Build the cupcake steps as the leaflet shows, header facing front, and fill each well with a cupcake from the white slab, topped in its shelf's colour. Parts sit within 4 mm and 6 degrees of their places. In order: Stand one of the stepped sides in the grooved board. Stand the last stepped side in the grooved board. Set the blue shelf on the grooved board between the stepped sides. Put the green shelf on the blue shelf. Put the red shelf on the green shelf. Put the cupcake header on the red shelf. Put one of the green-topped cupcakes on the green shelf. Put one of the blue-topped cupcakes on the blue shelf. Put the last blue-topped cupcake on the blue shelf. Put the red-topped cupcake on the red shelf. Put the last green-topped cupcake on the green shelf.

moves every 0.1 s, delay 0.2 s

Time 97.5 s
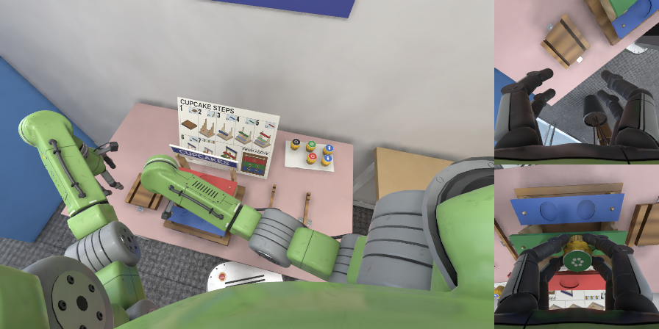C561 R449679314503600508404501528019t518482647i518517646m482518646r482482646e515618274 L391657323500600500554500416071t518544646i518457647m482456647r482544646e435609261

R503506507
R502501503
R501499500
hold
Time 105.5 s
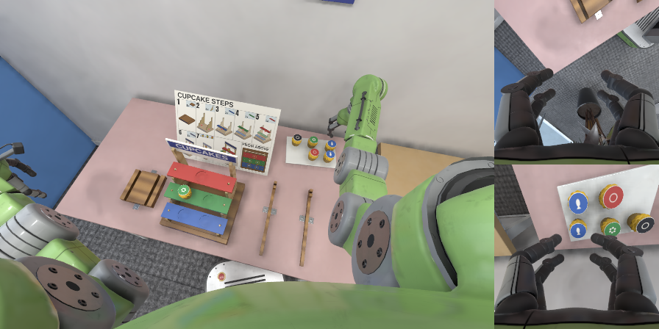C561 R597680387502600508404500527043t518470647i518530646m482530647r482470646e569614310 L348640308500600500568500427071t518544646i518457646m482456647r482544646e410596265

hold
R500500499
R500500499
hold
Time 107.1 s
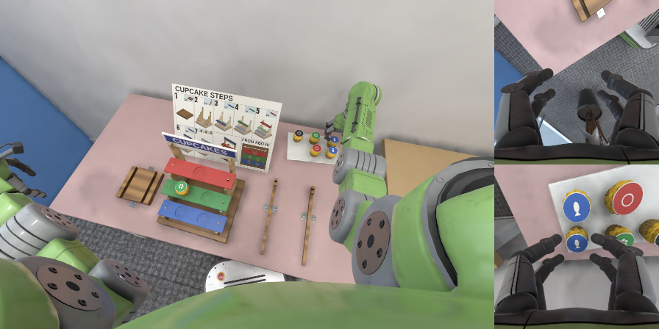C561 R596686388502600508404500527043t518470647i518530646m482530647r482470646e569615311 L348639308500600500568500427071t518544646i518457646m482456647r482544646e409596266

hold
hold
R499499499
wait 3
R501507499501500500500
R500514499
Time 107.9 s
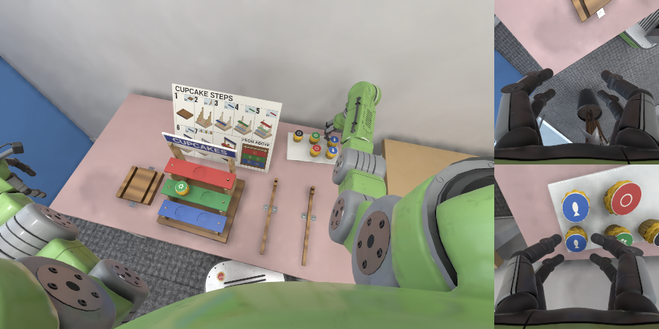C561 R596686388502600508404500527043t518470647i518530646m482530647r482470646e569615310 L348639308500600500568500427071t518544646i518457646m482456647r482544646e409596266

R500517498
R500518498t500503500i500498500m500497500r500502500
R500517499t500502500i500499500m500498500
R500514499501500499500i500498500
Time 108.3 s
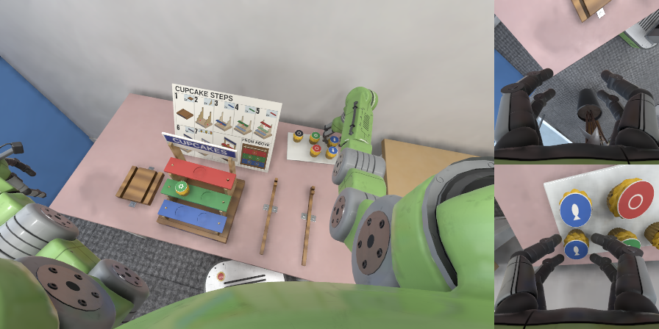C561 R596694388502600509404500527041t518472647i518529646m482528647r482471646e569616311 L348639308500600500568500427071t518544646i518457647m482456647r482544646e409596266

R500508499t500501500i500500501r500500501
Rt500502500i500499500m500498500r500501500
Ri500498500r500502500
hold
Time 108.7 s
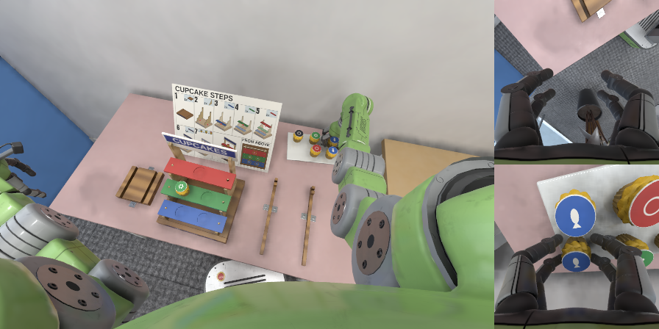C561 R596697388503600509404500527038t518474647i518528647m482527647r482472647e569616311 L348639308500600500568500427071t518544646i518457646m482456647r482544646e409596266

Rt500502500i500498500m500498500r500502500
Rt500505500i500495500m500495500r500505500
Rt500505500i500495500r500505500
Rt500505500i500495500m500495500r500505500
Rt500501500i500498500m500499500r500502500
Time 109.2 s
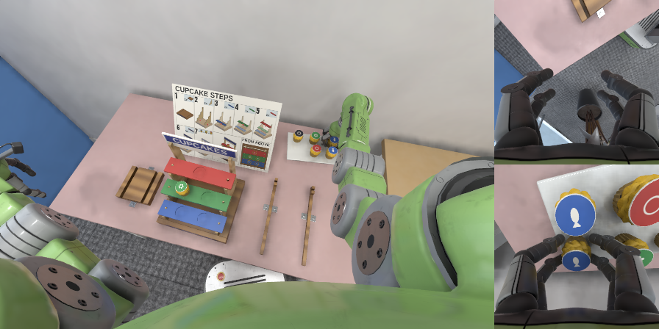C561 R596697388503600509404500527030t518478647i518524647m482523647r482476647e569616311 L348639308500600500568500427071t518544646i518457646m482456647r482544646e409596266

Rt500501500i500498500m500498500r500502500
R500497499t500501500
R500494499
R500488499t500502499m500498499r500502499
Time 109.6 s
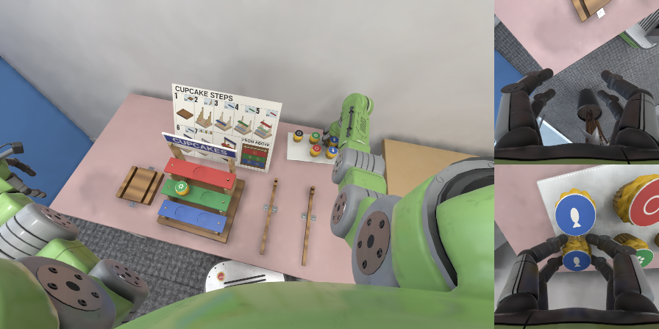C561 R596697388503600509404500527024t518480647i518521647m482521647r482479647e569616311 L348639308500600500568500427071t518544646i518457646m482456647r482544646e409596266

R500484498i500498499
R500483498t500501500
R501483499i500499500
R501489499m500499500r500501500
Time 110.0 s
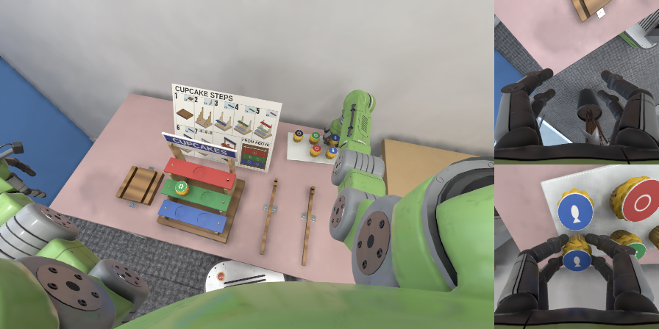C561 R596692388503599510404500527022t518482646i518520646m482519646r482480646e568616310 L348639308500600500568500427071t518544646i518457646m482456647r482544646e409596266

hold
hold
R500499499t500501500i500499500
R499497499
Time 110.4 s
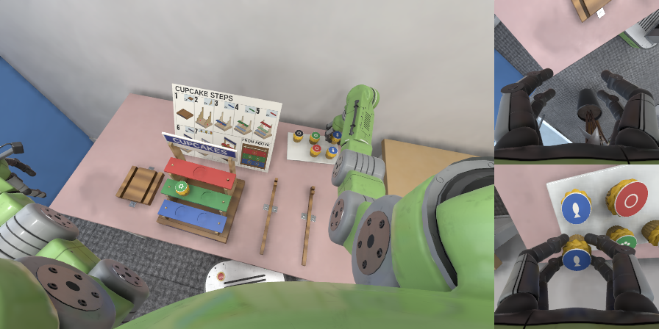C561 R596688388503599510404500527022t518482647i518520646m482519646r482481646e568616310 L348639308500600500568500427071t518544646i518457646m482456647r482544646e409596266

R498489499
R494479498m500498500r500502500
R486468496
R478461496i500499500
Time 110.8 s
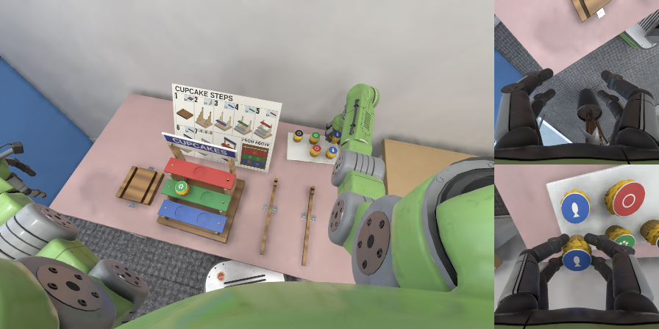C561 R596685388503599510404500527021t518482647i518519647m482519646r482481646e567616309 L348639308500600500568500427071t518544646i518457646m482456647r482544646e409596266

R470458495t500501500
R466459494
R463462493
R460465492i500499500
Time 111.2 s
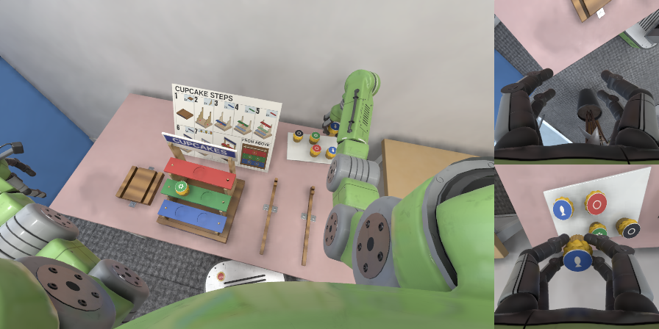C561 R585668386504599510404501527020t518482647i518519647m482518646r482482646e562614305 L348639308500600500568500427071t518544646i518457646m482456647r482544646e409596266

R457469490
R455473489
R453478486
R453484482
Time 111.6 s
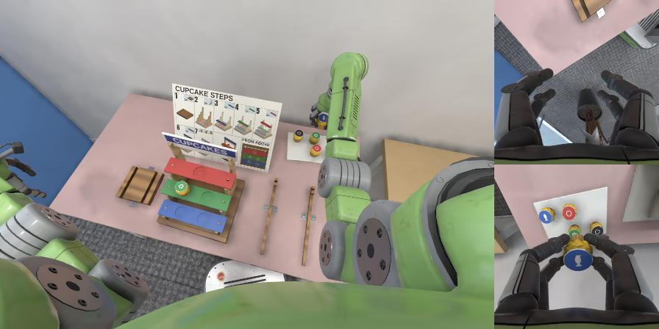C561 R567654383504599511404501527020t518483647i518519647m482518646r482482646e554611301 L348639308500600500568500427071t518544646i518457646m482456647r482544646e410596266

R453490477
R454495473e484502482
R456499469e486506478
R459503465
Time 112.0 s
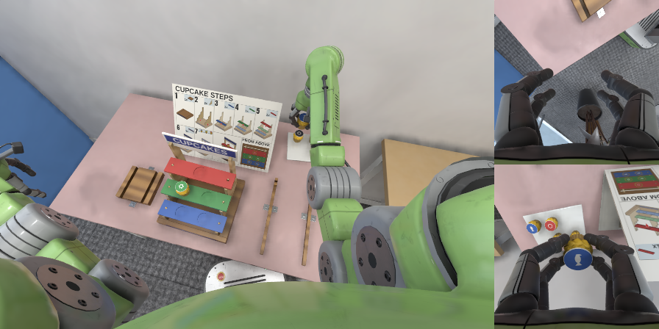C561 R547648374504599510404501527020t518483647i518519647m482518646r482482646e547610293 L348639308500600500568500427071t518544646i518457646m482456647r482544646e410596266

R464506461
R467508458
R470509455
R474510453
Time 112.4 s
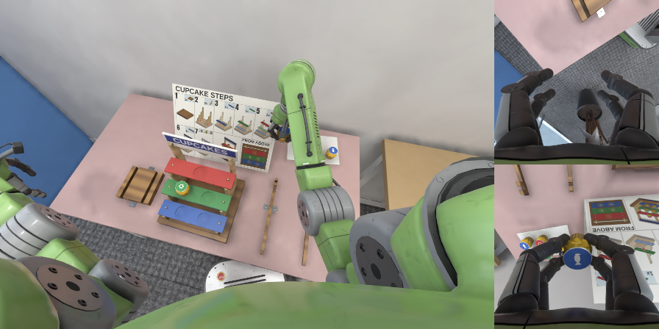C561 R529649359504599511404501527020t518483647i518519647m482518646r482482646e543613279 L348640308500600500568500427071t518544646i518457646m482456647r482544646e410596266

R477510452
R478510451
R479509450
R480509450
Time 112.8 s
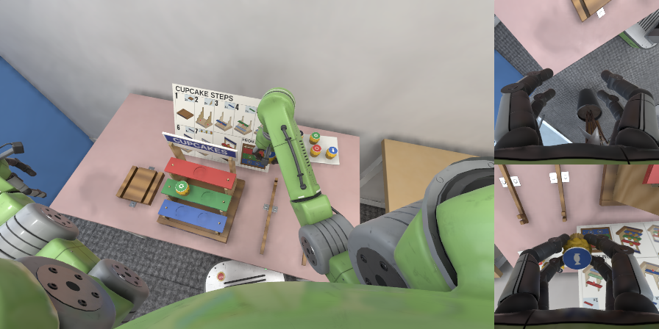C561 R518653339504599511404501527020t518483647i518519647m482518646r482482646e546615263 L348640308500600500568500427071t518544646i518457646m482456647r482544646e410596266

R480509450e516501475
R479509450
R476509451t500501500
R473509454
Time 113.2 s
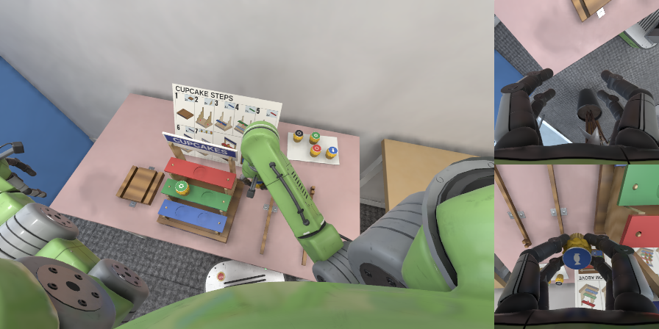C561 R509656317504599511404501527020t518483647i518519647m482518646r482482646e553615251 L348639308500600500568500427071t518544646i518457646m482456647r482544646e410595266

R468510459
R462510465i500499500m500498500
R455510472
R452510480
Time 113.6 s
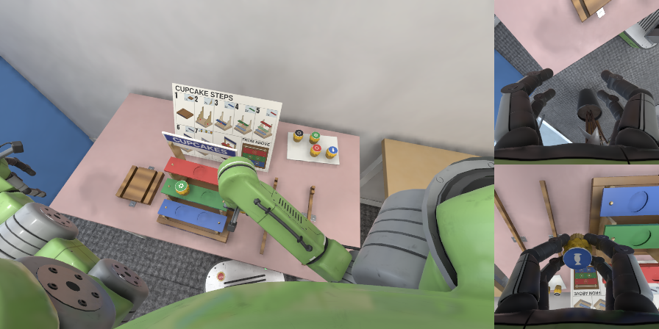C561 R493660297504599510404501527019t518483647i518519647m482518646r482482646e556613252 L348639309500600500568500427071t518544646i518457646m482456647r482544646e409595267

R449510489r500502500
R448510496t500501500
R448510502
R449511507i500498500
